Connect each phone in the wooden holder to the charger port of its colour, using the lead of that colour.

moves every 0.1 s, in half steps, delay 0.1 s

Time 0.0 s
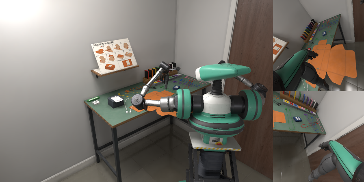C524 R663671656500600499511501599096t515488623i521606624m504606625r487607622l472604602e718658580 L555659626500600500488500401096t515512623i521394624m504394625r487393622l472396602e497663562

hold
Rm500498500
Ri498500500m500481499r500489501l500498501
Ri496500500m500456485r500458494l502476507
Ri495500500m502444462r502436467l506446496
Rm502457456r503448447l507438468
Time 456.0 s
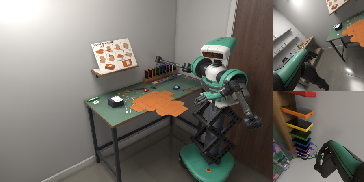C524 R567668817574541554441500581002t517535606i518558608m506545562r490543556l478542551e624662754 L602657528473596506594527480096t515512623i521394624m504394625r487393622l472396602e683686523

R456532575t501511495i502490495e453436502
R468536553t501512494i501489494
R478536536t502513493i502488493e471460496
R486530522e479486494
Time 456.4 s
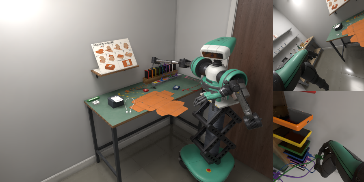C524 R559675831574540554441501581001t518535606i518558608m506545563r490543556l478542551e616650754 L602657528473596506594527480096t515512623i521394624m504394625r487393622l472396602e684686523

R491520516t501513493e485504494
R494514508t501512494i501489494e491508496
Rt500508496i499492496m500500499
Rt501506497i499494497
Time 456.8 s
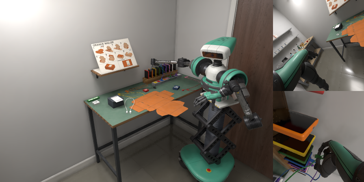C524 R557679833573541554440500580001t518535607i520558608m506545563r490543556l478542551e614651753 L602657528473596506594527480096t515512623i521394624m504394625r487393622l472396602e683686523

hold
hold
hold
R500504500496504505500t500508496m500500501
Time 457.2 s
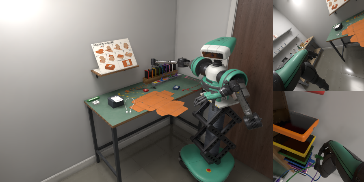C524 R557679833573541555440500580002t518535607i519558608m506545562r490543556l478542551e614651753 L602657528473596506594527480096t515512623i521394624m504394625r487393622l472396602e683686523

R503510500492506507500t500509495i501492496
R503512500
R501510498499502502500t501509495
R500506500
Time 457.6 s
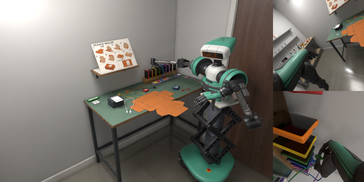C524 R558681833573545551442501582002t518535607i518558608m506545563r490543556l478542551e613652752 L602657528473596506594527480096t515512623i521394624m504394625r487393622l472396602e683686523

R500506500
R500506500
R500506500
R502502501
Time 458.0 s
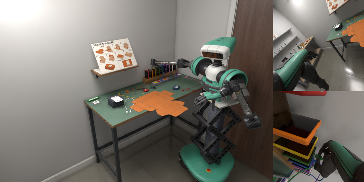C524 R558682833573545551443501582002t518535606i518558608m506545563r490543556l478542551e612653752 L602657528473596506594527480096t515512623i521394624m504394625r487393622l472396602e683686523

hold
R500502500t501511494i502490494
R497502498t501509496i502492496
R498502499t501511494i502490494
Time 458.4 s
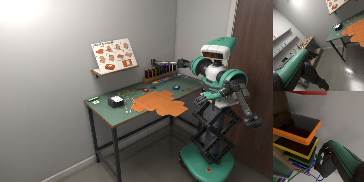C524 R558682833573545551443501582002t518535606i518558608m506545563r490543556l478542551e612653752 L602657528473596506594527480096t515512623i521394624m504394625r487393622l472396602e683686523

R502502501t501513493i502488493
Rt502515492i503487492
Rt502516490i503485491
Rt503518489i504484490
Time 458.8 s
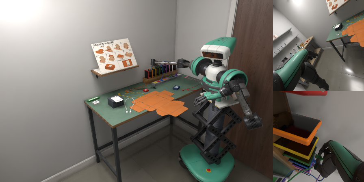C524 R558682833573545551443501582001t517535606i518558608m506545563r490543556l478542551e612653752 L602657528473596506594527480096t515512623i521394624m504394625r487393622l472396602e683686523

Rt503519488i504483489
Rt502519489
hold
hold
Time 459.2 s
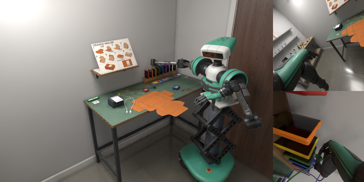C524 R558682833573545551443501582001t518536606i518558608m506545563r490543556l478542551e612653752 L602657528473596506594527480096t515512623i521394624m504394625r487393622l472396602e683686523

hold
R500502500498500499500
R499502502497500498500
R500502503495500496500
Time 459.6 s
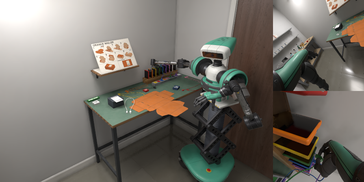C524 R558682833573545551443502582001t518536606i518558608m506545563r490543556l478542551e612653752 L602657528473596506594527480096t515512623i521394624m504394625r487393622l472396602e683686523

R500502503495500496500
R502502504497500498500
hold
R502502501500500497500
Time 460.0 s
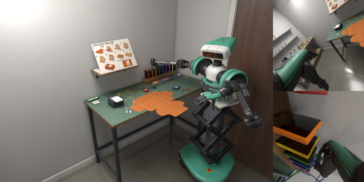C524 R558683833574545549443505582001t518536606i518558608m506545563r490543556l478542551e611654752 L602657528473596506594527480096t515512623i521394624m504394625r487393622l472396602e683686523

R502502501
hold
hold
hold
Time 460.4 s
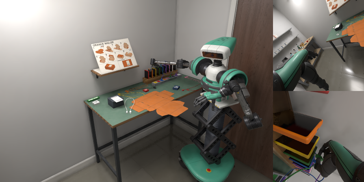C524 R558683833575545549443506582000t518536606i518558608m506545563r490543556l478542551e611654751 L602657528473596506594527480096t515512623i521394624m504394625r487393622l472396602e683686523

hold
hold
R500498500
R500496500
R501496498
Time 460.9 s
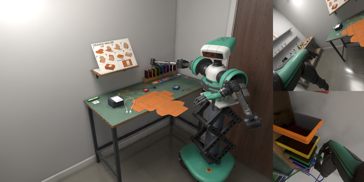C524 R558683833575545549443506582000t518536606i518558608m506545563r490543556l478542551e611654751 L602657528473596506594527480096t515512623i521394624m504394625r487393622l472396602e683686523

Rt502513493i503486492m500500499
R501500498t501509496i502490495r500500499l500501499
R501504498t501507497i502491496
R500504497i502491495
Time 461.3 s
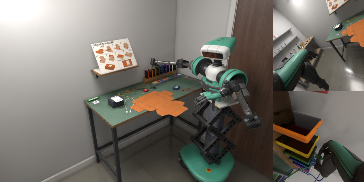C524 R558682833575544549443506582001t517536606i518558608m506545562r490543556l478542551e611653752 L602657528473596506594527480096t515512623i521394624m504394625r487393622l472396602e683686523

R497502498t501508496l500499500
R499502502t501510495i501489494
R504502505t502512494i502488493m500500501
Rt502514493i503486492r500500501
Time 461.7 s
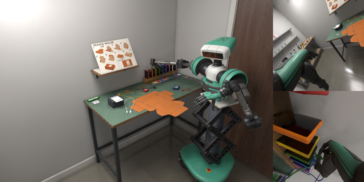C524 R558683833575545549443506582001t517536606i518558608m506545562r490543555l478542550e611654752 L602657528473596506594527480096t515512623i521394624m504394625r487393622l472396602e683686523

R500502500t502515491i503485490
Rt502511494i502489493m500500499
Rt502508496i502492495m500500499r500500499
Rt502507497r500500499
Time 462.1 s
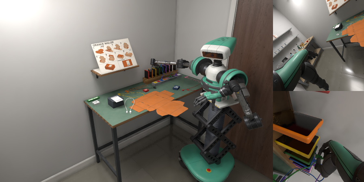C524 R558683833575545549443506582000t517536605i519558608m506545562r490543556l478542550e611654752 L602657528473596506594527480096t515512623i521394624m504394625r487393622l472396602e683686523

hold
Rt502509496i501489494m500500501
Rt503511495i501488493
Rt503515492i502484490r500500501l501500501
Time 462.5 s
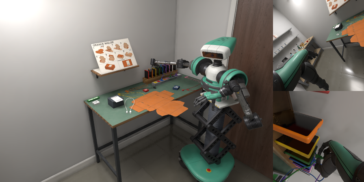C524 R558683833575545549443506582001t517536606i520558608m506545562r490543555l478541550e611654752 L602657528473596506594527480096t515512623i521394624m504394625r487393622l472396602e683686523

R500498500t504522486i503478484
R500496500t505525483i504476481
R500492500t504522486i504479485m500500499r500500499l500501500
R500492500t504518490i504483489m500500498r499501498l500501499
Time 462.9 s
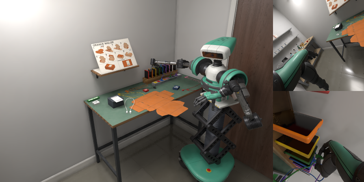C524 R558682833575545549443506582000t517537605i519557607m506545563r490543556l478541551e611653752 L602657528473596506594527480096t515512623i521394624m504394625r487393622l472396602e683686523

Rt503513494i502487492
Rt503511495i502488493
Rm500500501
hold
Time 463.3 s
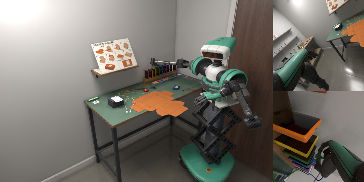C524 R558682833575544549443506582000t517536606i525557607m506545561r489544555l478542550e611653752 L602657528473596506594527480096t515512623i521394624m504394625r487393622l472396602e683686523

Rt504512494r500500501
hold
Rt505512494i494488492
hold
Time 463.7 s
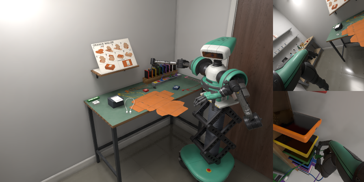C524 R558682833575544549443506582000t516537606i527556607m506545562r489544556l478542550e611653752 L602657528473596506594527480096t515512623i521394624m504394625r487393622l472396602e683686523

hold
hold
hold
hold
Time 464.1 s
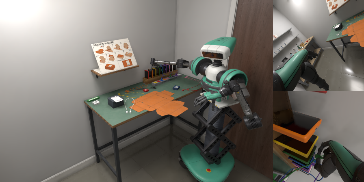C524 R558682833575544549443506582000t518536606i522558608m506545562r489544556l478542550e611653752 L602657528473596506594527480096t515512623i521394624m504394625r487393622l472396602e683686523

hold
hold
hold
R500498500t504511495i499489493l501499501
R500496500t504508497i499491495
